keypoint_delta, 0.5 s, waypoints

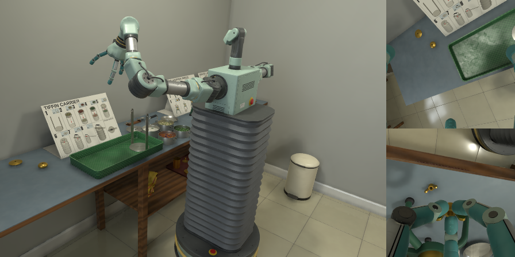R 244 639 2077, -8 100 -4, -82 -9 -57, 9, tips 0 -12 146, 9 5 146, -13 8 147. L -375 302 1372, -46 87 16, 54 14 83, 142, tips 0 82 147, 71 -41 147, -71 -41 147. Base. Camera 1564, 3 38 93, 100 -7 0

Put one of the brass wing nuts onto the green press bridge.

R449409616492500491514501494t500510495i489494494m515490491 L499500500 B500500500
